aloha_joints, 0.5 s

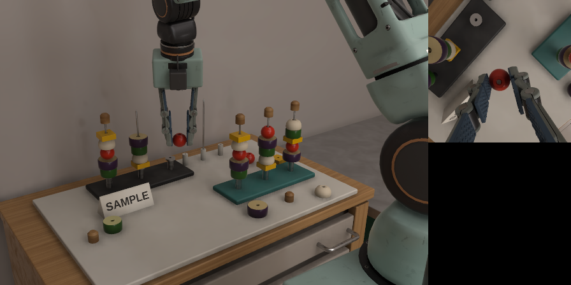R joints -14 30 -10 94 -1 47 34, 590 32 155, 16 -8 -98, -47 -88 0, 30. Torso joints 435. Base. Camera -242 476 517, 78 -50 -37, -54 -84 0
[-0.240, 0.530, -0.179, 1.643, -0.010, 0.824, 0.585, 0.21, 0.435, 0.000, 0.000, 0.000]

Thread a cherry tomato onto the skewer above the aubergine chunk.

[-0.152, 0.625, -0.054, 1.247, -0.003, 1.089, 0.222, 0.21, 0.435, 0.000, 0.000, 0.000]
